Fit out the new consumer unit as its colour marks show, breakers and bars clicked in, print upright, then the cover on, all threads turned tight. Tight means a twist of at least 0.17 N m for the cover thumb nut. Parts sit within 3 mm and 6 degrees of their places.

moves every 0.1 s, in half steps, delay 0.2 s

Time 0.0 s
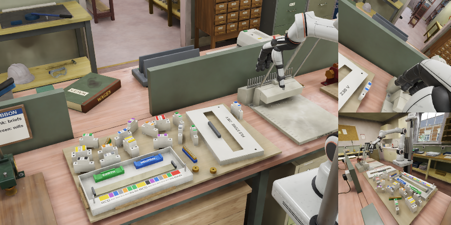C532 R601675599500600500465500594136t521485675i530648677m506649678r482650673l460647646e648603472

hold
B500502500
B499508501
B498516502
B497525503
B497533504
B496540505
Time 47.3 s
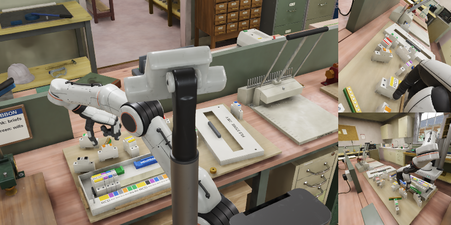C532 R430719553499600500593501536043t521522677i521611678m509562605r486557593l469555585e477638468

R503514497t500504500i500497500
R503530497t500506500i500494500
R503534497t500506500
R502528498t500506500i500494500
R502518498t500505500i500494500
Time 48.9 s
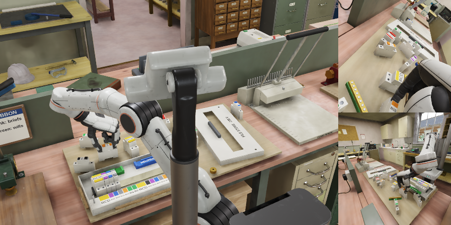C532 R430725552500600500593500536022t521535676i522596678m509562600r486557589l470556581e477638468

R517420471500468500500m500500496r499501496l500501497
R520430464500458500500m500500496r500501496l500501497
R524452458500452500500
R522470454500446500500m500500496r500501496l500501497
R525478450500446500500
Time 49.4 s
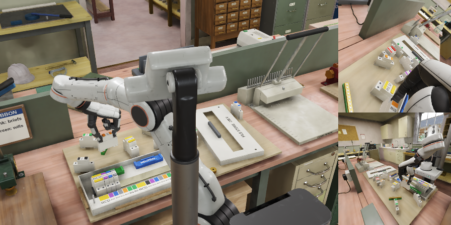C532 R433708545499600500577501563022t521535677i522596678m509562593r486558583l470558576e490623455

R528484449500444500500m500501497r499501498l500501497
R528488449500442500500m500502498r499502498
R525494450500442500500
R526496448500442502500
R526496448500442502500
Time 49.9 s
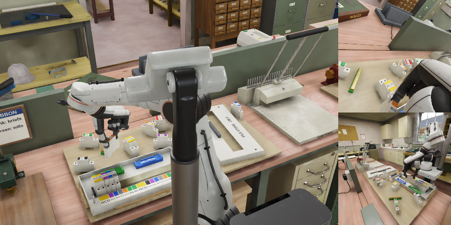C532 R440705531500600500533500594023t521535677i522596678m509564589r486560580l469559572e511612437

R527496451500442502500
R527502453500444502500
R527510451500444502500
R524530454500448502500
R521550460500454502500
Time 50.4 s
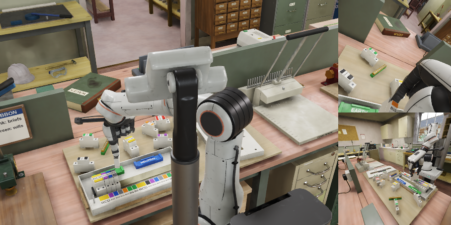C532 R446706519500600500484500599023t521535677i522596678m509564589r486560579l469559572e528610423

R513556476498472502500
R506552491498488502500
R502530500
R502512500
hold
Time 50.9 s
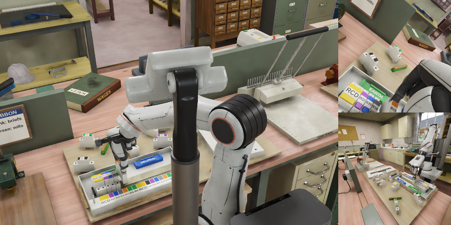C532 R449719512500600500456500590023t521535677i522596678m509564589r486560579l469559572e533611417

hold
hold
hold
R500498502
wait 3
R497508497502500500500
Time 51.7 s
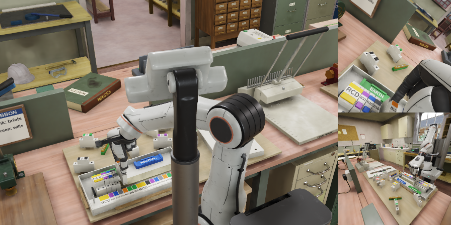C532 R449719512499600500457500590023t521535677i522596678m509564589r486560579l469559572e533610417

R492518492
R492522492
R495520495
R497520497
R498520498
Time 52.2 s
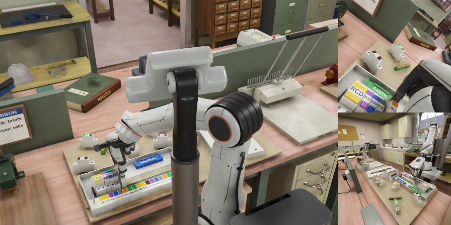C532 R447722511499600501457499590023t521535677i522596678m509564589r486560579l469559572e532610419

R500518500
R502516500
R502518500
R502524498
R502530498
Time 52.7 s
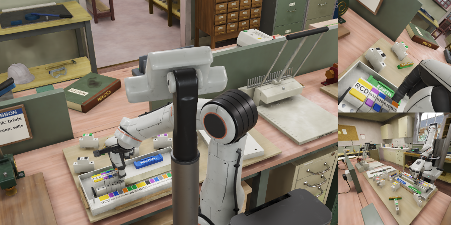C532 R446726511499600501457499590023t521535677i521595678m509564589r486560579l469559572e530610421

R504532499
R504522499
R504510499
R504500499
R502492498
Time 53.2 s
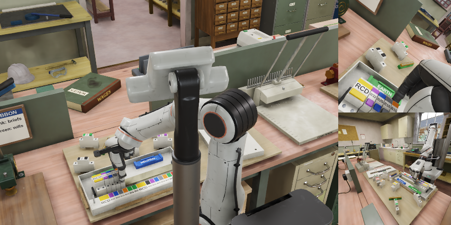C532 R446727511499600500457499590023t520535676i521595678m509564589r486560579l469559572e530610421

R502492498
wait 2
R500496500t501507498i501492498
Rt499500500i499500500
Rt500499500i500501500
R502488500t500499500i500502500
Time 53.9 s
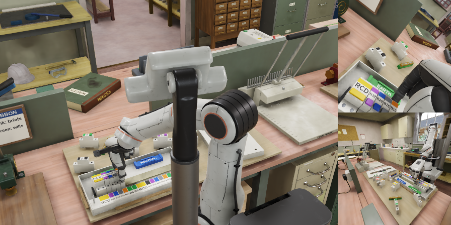C532 R447726511499600501457499590024t521535677i521597678m509564589r486560579l469559572e530610421

R499468504500498500500t501499500i501502500
R493452513500496500500t500498500i500503500
R472454545500486498500t500492500i500508500m500499506r500500504l501498504
R450470577500476498500t500488500i500512500m500499508r500498505l500498504
R441488591498472500500t500491500m500499508r500498510l501497508
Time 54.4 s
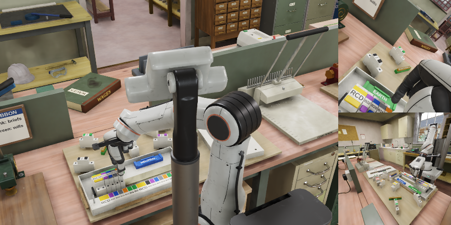C532 R444718515500600501452499588030t521531677i521601678m509563590r486560580l469559573e530610421

R444496588500470502500m500500508l500499505
R449498583502468502500m500499508l501500505
R455498576502466502500r500500503l501500502
R455500574502464502500r500500503l501500502
R451500575501462504500m499500501l500500502
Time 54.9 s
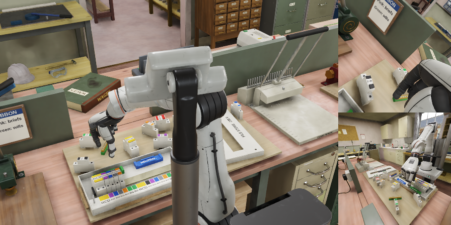C532 R429716537501600500429501570043t521522677i521611678m509562604r486558590l469557581e513612442

R450500577501460504500r500499502l500500502
R452502578502458502500m500500501r500499502
R453502574500456502500l501499501
R457504564499458504500l501499501
R462504559499462504500
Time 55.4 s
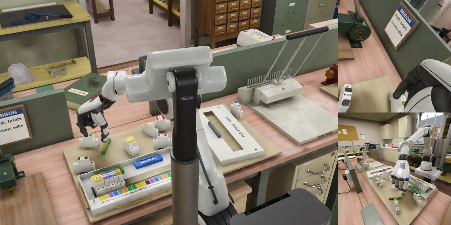C532 R415716558501600500407501538043t521522677i521611678m509562605r486557594l469556584e500624466

R468506552502466502500
R475508541502470502500
R481510529500478502500
R490510518500486502500
R496504507
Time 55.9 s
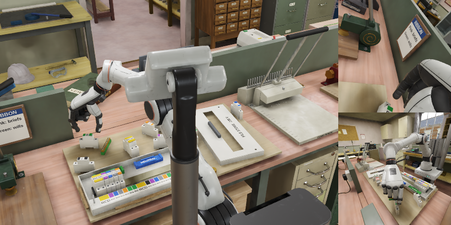C532 R407718571501600500400501508043t521522677i521611678m509562606r486557594l470555585e492642484

hold
R502498500
hold
R502504500t501504500i500496500
R500516498t501506500i500494500
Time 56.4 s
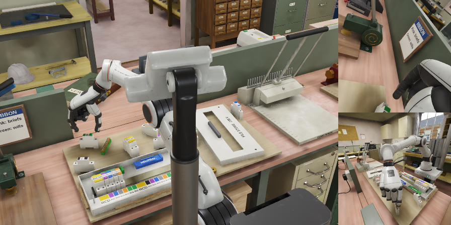C532 R406719572500600500400500506043t521522677i521611678m509562606r486557594l470555585e491645486

R500530498
R502534498t500505500i500494500
R502528498t500504500i500494500
R502516498500500502500t500504500i500494500
R502508498t500505500i500494500
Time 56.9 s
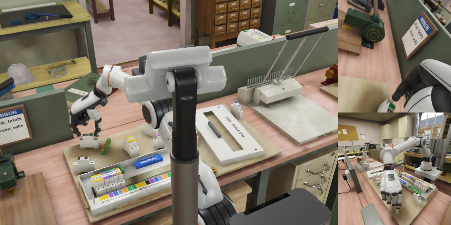C532 R406725572500600500400500506033t522528677i522604678m509562606r486557594l470555585e490646487

Rt500505500i500494500
Rt500505500i500494500
Rt500505500i500493500
Rt500504499i500495499m500500499r500500499
Rt501509498i501490497m500500496r500501496l500501497
Rt501515496i502485495m500499495r500500496l501501496
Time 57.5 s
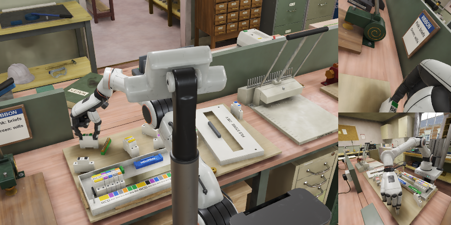C532 R406727572499600500400499506024t521534677i522596679m509562605r486557594l470555585e491646487

Rt501516496i502485496m500500495r500500496
Rt501517496i502484496m500500495r500500496l501501496
Rm500500495r500500496
R503496497t501516497m500500496r500501496l501501497
Rm500500496r500501496l500501497
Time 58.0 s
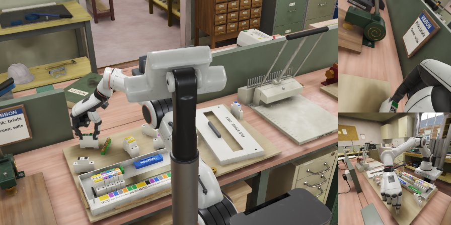C532 R406727572499600500400499506022t522535676i522595678m509562598r486557588l470557579e491646487

Rm500500496r500501496l500501497
Rm500500496r500501496l500501497
Rm500501496r500501496l500501497
R502482498
R503456497m500502498r499502498l500501498
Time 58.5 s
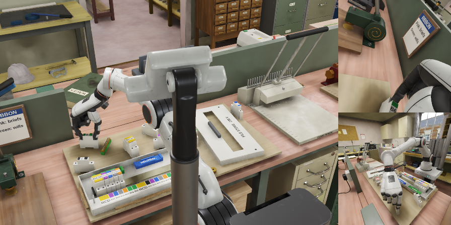C532 R406727572499600500400499506022t521535677i522595678m509562592r486558582l470558575e491646487

R513432487500508500500
R525422471500516500500
R536428457500522500500
R542446448500526498500
R547466443500528498500
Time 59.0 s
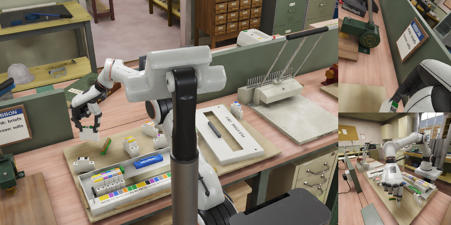C532 R410711566499600500401499516023t521535677i522595678m509564589r486560580l469560572e496633477

R550474439500530500500
R553480436498532500500
R554484430498534498500r500501499
R557490427498536498500
R562494423498538498500
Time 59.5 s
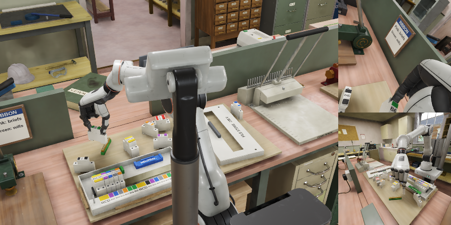C532 R424705550498600500411499545023t521535677i522595678m509564589r486560580l469560572e509616454

R564498422498540498500
R565498420498540498500
R565498420499542496500
R564500424499540496500
R561516427499538496500
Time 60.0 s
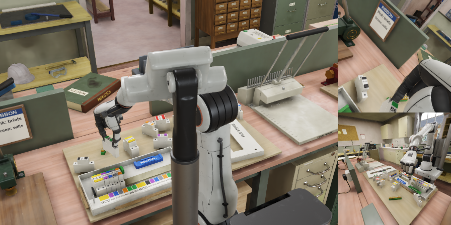C532 R441705529498600500434498575023t521535677i522595678m509564589r486561579l469560572e525610427

R556542432499534496500
R539558451499526496500
R520560476
R506544493
R502522500498500498500
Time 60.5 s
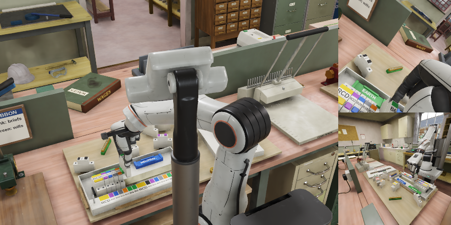C532 R453716514498600501457499590023t521535677i522595678m509564589r486561579l469560572e535611414

R502504500
hold
hold
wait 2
R500500502
hold
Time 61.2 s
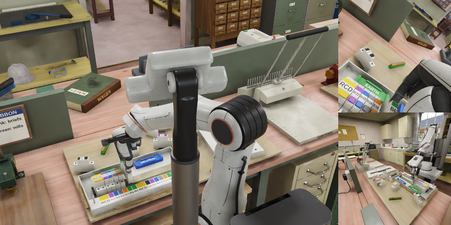C532 R453718514500600500457500590023t521535677i522595678m509564589r486561579l469560572e534611416

hold
hold
R495508497
R489518494
R489522494
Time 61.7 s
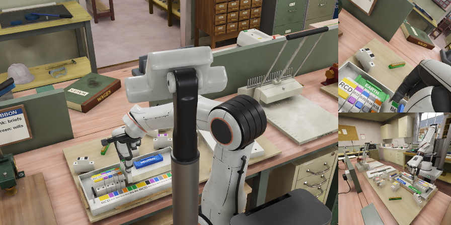C532 R452719514499600500457500590023t521535677i522595678m509564589r486561579l469560572e533611416

R493522496
R498520498
R500518498
R500516500
R500516500
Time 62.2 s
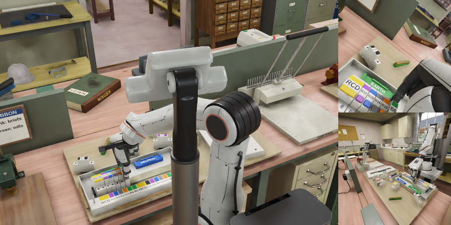C532 R451725513500600500457500590023t521535677i522595678m509564589r486561579l469560572e531610420

R502518498
R502524498
R502530498
R502532498
R504522499
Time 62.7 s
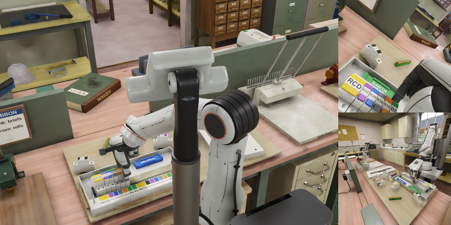C532 R450727513499600500457499590023t520534676i521594678m509564589r486561579l469560572e530610421

R504510499
R504502499
R502494498
R502492498500500500500
hold
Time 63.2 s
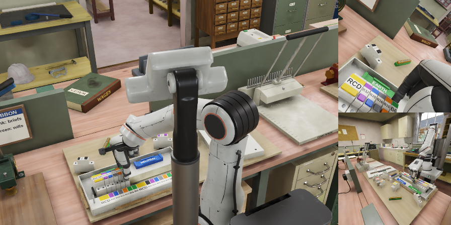C532 R450726513500600500457500590023t521535677i522595678m509564589r486561579l469560572e530610420

hold
R500496500t501511498i502488497
R500498500t500504499i500496499
R502496500t500499500i500501500
R502490500t500499500i500502500
R503470503t500499500i500502500
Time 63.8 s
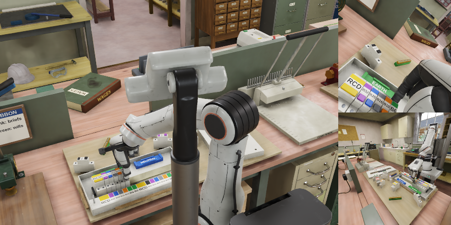C532 R450726513500600500457500590025t521534677i521596678m509564589r486561579l469560572e530610420

R508452512t500498500i500502500
R524456542t500495500i500506500m500499502r500499502l500499502
R543474573t500490500i500511500m500499508r500496504
R554488592498498500500t500490500i500512500m500499508r500497509l501497507
R560492601i500508500m499500509r500499506l502496506
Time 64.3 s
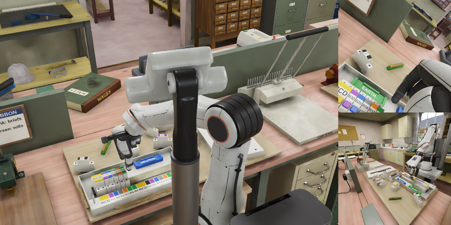C532 R454718519499600500457500590031t521530677i521601678m509563590r486560580l469559573e532610418

R561494604502498498500t501498500m499500508r500500504l501498507
R563498606502498498500m500499507r500500503l501499506
R564500608502498500500l500501504
R563500606502498500500m500500502r500500503l500500503
R562500608504498499500r500500503
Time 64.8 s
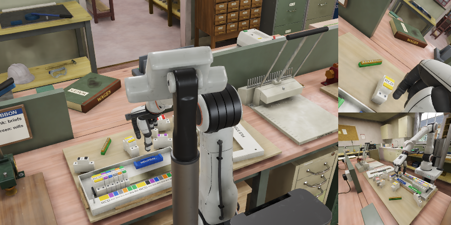C532 R471716550499600498454501589043t522522677i521611678m509561604r486557590l470556583e523610434

R562500608r500500503
R562502608502498498500r500500503
R561500605l501500500
R563502606
R561502604504498501500
